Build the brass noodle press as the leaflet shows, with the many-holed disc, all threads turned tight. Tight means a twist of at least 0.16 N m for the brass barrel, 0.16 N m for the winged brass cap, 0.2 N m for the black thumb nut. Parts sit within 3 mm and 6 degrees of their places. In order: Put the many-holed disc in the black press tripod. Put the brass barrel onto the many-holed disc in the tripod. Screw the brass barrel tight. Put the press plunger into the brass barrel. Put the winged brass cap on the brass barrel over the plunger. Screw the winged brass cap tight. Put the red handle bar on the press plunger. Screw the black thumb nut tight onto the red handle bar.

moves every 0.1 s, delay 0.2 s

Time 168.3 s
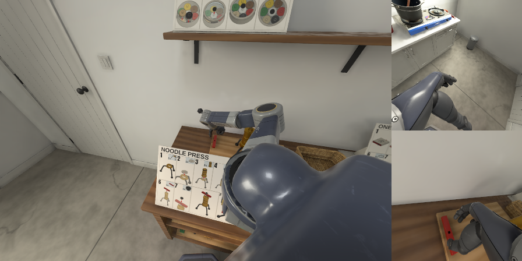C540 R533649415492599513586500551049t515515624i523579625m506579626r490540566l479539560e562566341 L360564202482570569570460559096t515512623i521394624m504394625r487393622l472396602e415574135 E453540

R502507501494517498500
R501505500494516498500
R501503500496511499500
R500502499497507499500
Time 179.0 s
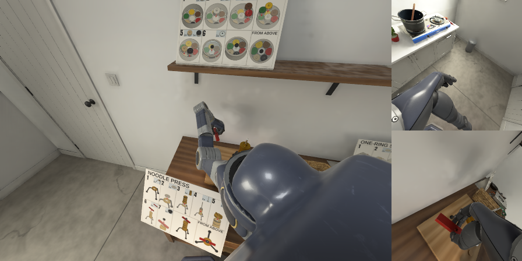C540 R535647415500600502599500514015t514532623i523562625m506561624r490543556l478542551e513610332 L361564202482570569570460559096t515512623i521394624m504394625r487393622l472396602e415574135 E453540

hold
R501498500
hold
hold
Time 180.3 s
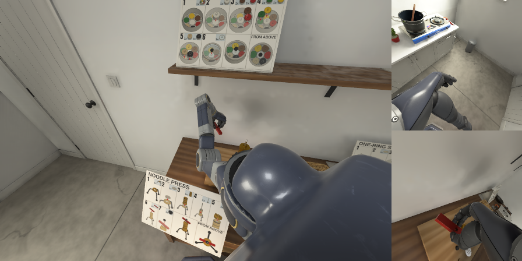C540 R535630414500600500593500536015t514532623i523562625m506561624r490543556l478542551e513610331 L361565202482570569570460559096t515512623i521394624m504394625r487393622l472396602e416574135 E453540

R501496500500499500500
hold
hold
hold
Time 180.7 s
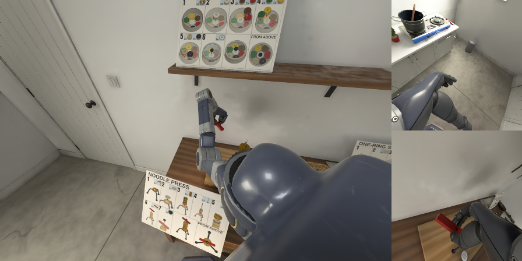C540 R535624414500600500591500543015t514532623i523562625m506561624r490543556l478542551e513609332 L360565202482570569570460559096t515512623i521394624m504394625r487393622l472396602e415574135 E453540

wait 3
R502499499
Rt503516495i499491497
R501500499
hold
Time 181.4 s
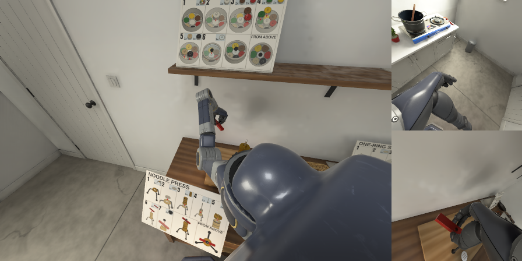C540 R535624414500600500591500542015t514532623i523562625m506561624r490543556l478542551e514609332 L360565202482570569570460559096t515512623i521394624m504394625r487393622l472396602e416574135 E453540

B499500498
B496497488
B490492472
B484487456
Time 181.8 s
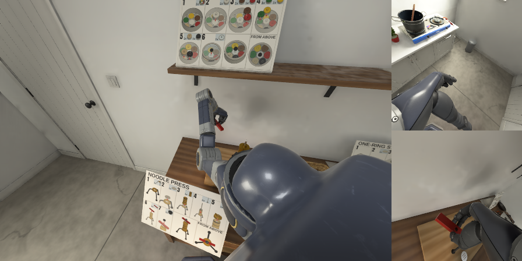C540 R535625414500600500591500542015t515531624i523562625m506561624r490543556l478542551e513609332 L361565202482570569570460559096t515512623i521394624m504394625r487393622l472396602e416574134 E453540

B479484444
B477483437
B476482435
B478483438
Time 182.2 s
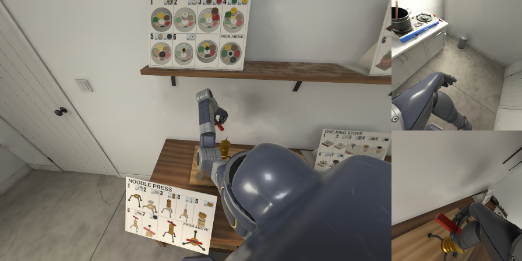C540 R536625413500600500591500542015t515531624i523562625m506561624r490543556l478542551e510609332 L361565202482570569570460559096t515512623i521394624m504394625r487393622l472396602e417574132 E453540

B481486447
B486490460
B491493476
B496496489
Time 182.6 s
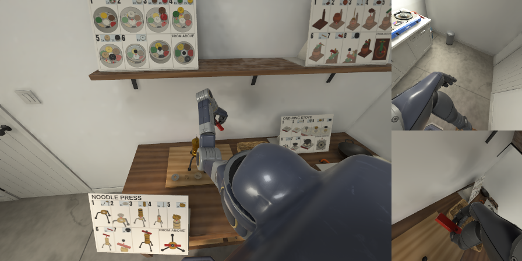C540 R535625413499600500591501542015t515531624i523562625m506561624r490543556l478542551e510609332 L360564202481570569570461559096t515512623i521394624m504394625r487393622l472396602e415574133 E453540

B497495486
B494489471
B489482455
B486478443
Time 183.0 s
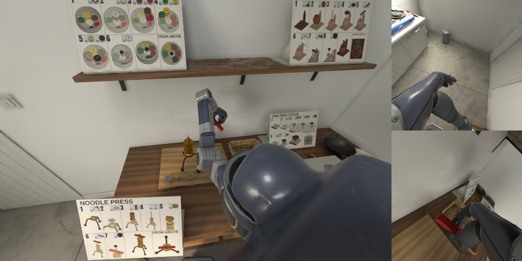C540 R535624414500600500590500543015t515531624i523562625m506561624r490543556l478542551e513609333 L360565202482570569570460559096t515512623i521394624m504394625r487393622l472396602e417574134 E453540

B484475436
B483474435
B484476440
B487481449
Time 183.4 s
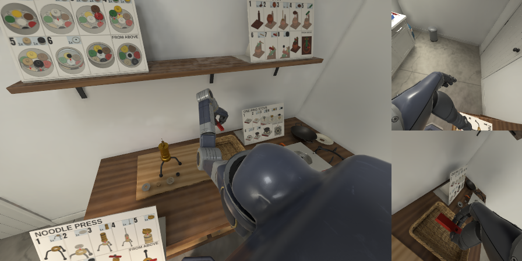C540 R536625413500600500591500542015t515531624i523562625m506561624r490543556l478542551e509609331 L361564202481570569570461559096t515512623i521394624m504394625r487393622l472396602e416574131 E453540

B491486463
B495493480
hold
R498498498
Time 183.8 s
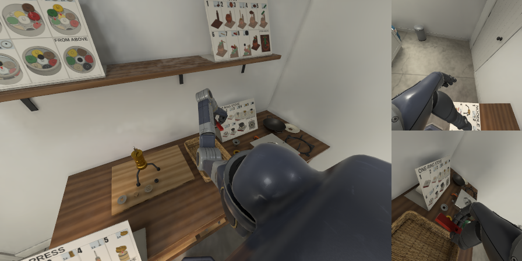C540 R535625413499600500591501542015t515531624i523562625m506561624r490543556l478542551e512609331 L360564202481570569570461559096t515512623i521394624m504394625r487393622l472396602e414574134 E453540

hold
hold
hold
hold
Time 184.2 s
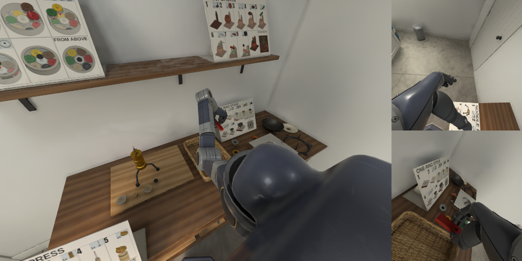C540 R535624414500600500590500543015t515531624i523562625m506561624r490543556l478542551e514609332 L360565202482570569570460559096t515512623i521394624m504394625r487393622l472396602e416574135 E453540

hold
hold
hold
E508502
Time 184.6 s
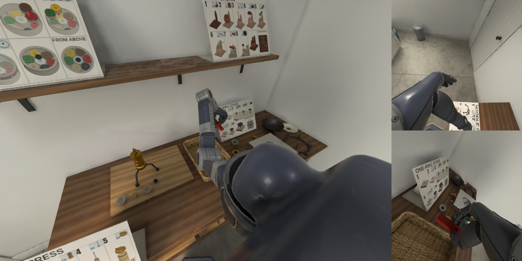C540 R535625413500600500591500542015t515531624i523562625m506561624r490543556l478542551e513609332 L360564202481570569570460559096t515512623i521394624m504394625r487393622l472396602e415574135 E453540

E530507
E563514
E596520
E621526
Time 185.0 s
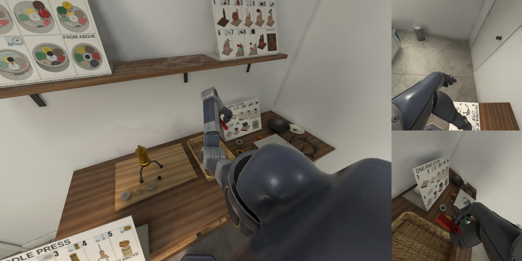C541 R548624411500600500593500536015t515531624i523562625m506561624r490543556l478542551e521609331 L359564212486570570574460554096t515512623i521394624m504394625r487393622l472396602e409574141 E457541

E632528
E629528
Rt501516495 E611524
E581517
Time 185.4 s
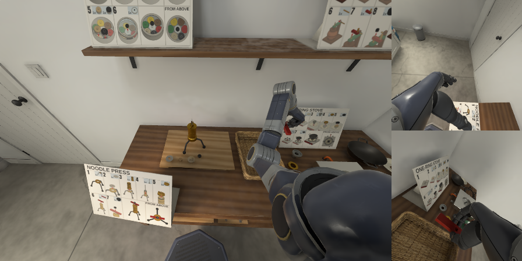C547 R631622365500600500599500486015t515531624i523562625m506561624r490543556l478542551e569606309 L369562284522570568591460511096t515512623i521394624m504394625r487393622l472396602e378571197 E487547

hold
hold
hold
hold
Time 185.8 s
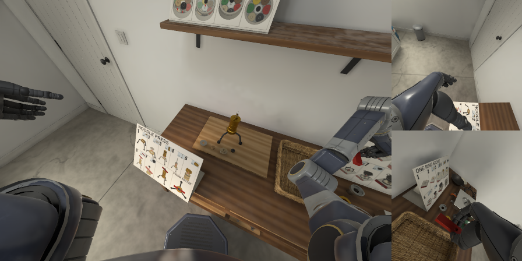C552 R669620314500600500589500454015t514531623i523562625m506561624r490543556l478542551e591605282 L395560325544570556590460480096t515512623i521394624m504394625r487393622l472396602e375570241 E506551

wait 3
Lt502499500i500499499
Lt527482502i501494497m500494499r500498500
Lt554452492i503477488m500480496r499489496l498497498
Lt557424473i504470481m500466487r497475488l495493495
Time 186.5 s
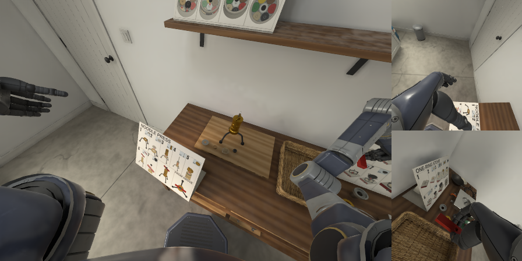C552 R670620312500600500588500452015t514531623i523562625m506561624r490543556l478542551e592605281 L396560327544570556589460479096t515512623i521394624m504394625r487393622l472396602e375570242 E507552

Lt526411455i504473480m500466484r496471483l491486489
Lt490427458m500477485l490484485
Lt478456473m501489491r498489491l493488488
Lt488484489i501499499m501495495l497495494
